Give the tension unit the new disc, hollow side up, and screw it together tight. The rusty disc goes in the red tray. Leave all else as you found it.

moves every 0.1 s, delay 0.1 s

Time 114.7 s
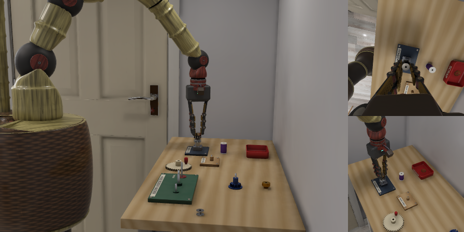C510 R523590665500600500600500501023e456447629

R499498500501555500500
R499498500501555500500
R499498500501555499500
R500498500501555499500
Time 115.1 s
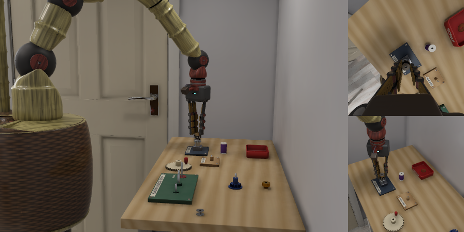C510 R523590665500600500577500436023e456447629

R500498500501555500500
R500498500501556500500
R500498500501556499500
R500499500501555499500
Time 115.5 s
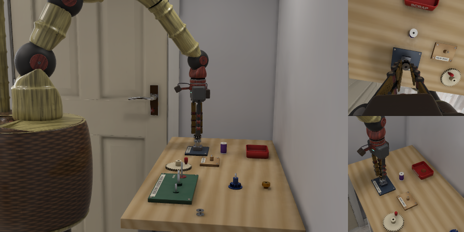C510 R523590665500600499498499400023e456447629

R500499500502555499500
R500498500502556500500
R501498499501557500500
R500499500500556500500
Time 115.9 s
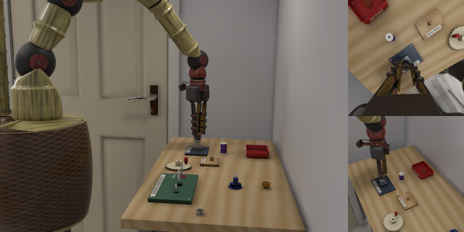C510 R523590665500600500427500431023e456447629

R500499500500556499500
R500499499501557499500
R500498499501556499500
R500498499501556500500
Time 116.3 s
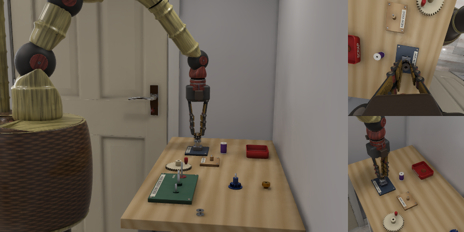C510 R523590665500600500400500504024e456447629

R500498499501557500500
R500498499501553499500
R499498498500534499500
R499498499500514499500
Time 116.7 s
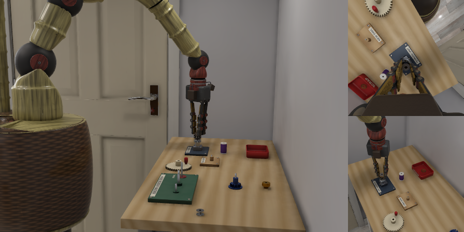C510 R523590665500600500430500571023e456447629

hold
hold
R499498499500500500511
hold
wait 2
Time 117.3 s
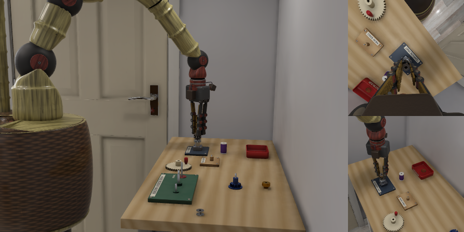C510 R523590665500600500434500575023e456447629

hold
hold
hold
hold
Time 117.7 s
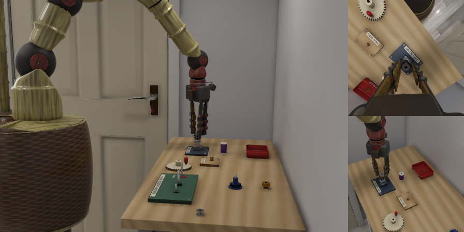C510 R523590665500600500434500575034e456447629

R500498499500500500526
R500494499
R499488499
R498479499501499499500
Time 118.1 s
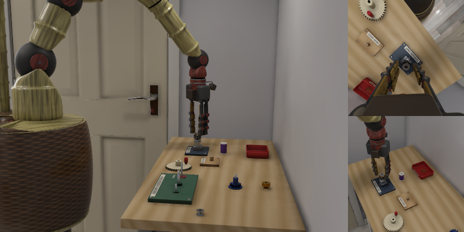C510 R523589665500600500434500575048e456446629

R497472498501498497540
R494467497503496494540
R491466496505494491540
R488465494506492488540
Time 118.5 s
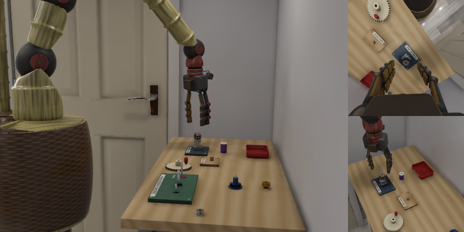C510 R522578664506600503431502572074e449439626

R488465493506491486540
R488464493505491485540
R488465493505491485536
R488467494504491485500
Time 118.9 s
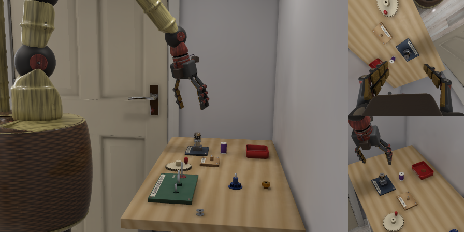C510 R517563662526596513423512563109e432427617

R489469494503492486500
R492476495502494490500
R495484496502496493500
R498492498
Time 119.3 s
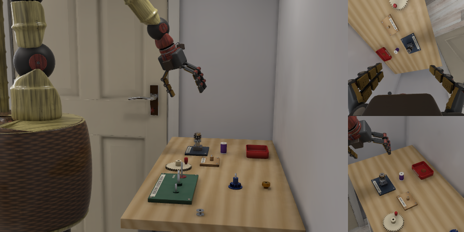C510 R513553660540589520420523556132e417420609

hold
hold
hold
hold
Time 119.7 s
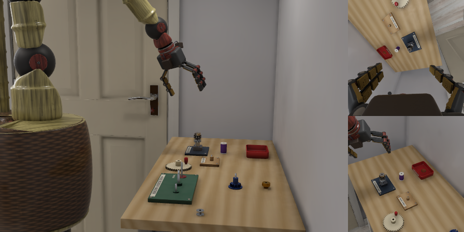C510 R513552660542588522420525555132e415419608

hold
hold
R500498498
hold
hold
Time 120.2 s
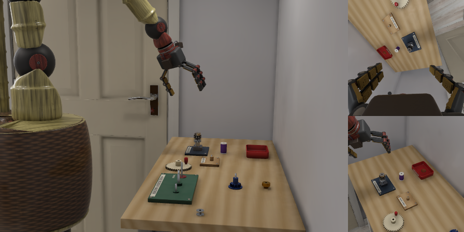C510 R513551659542588522420525555132e415419608

hold
hold
hold
hold
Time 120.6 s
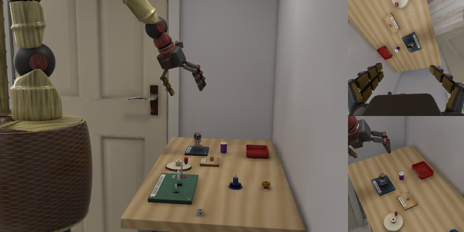C510 R513551659542588522420525555132e415419608

hold
hold
hold
hold
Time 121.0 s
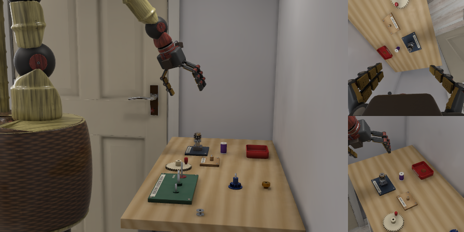C510 R513551659542588522420525555132e415419608

done
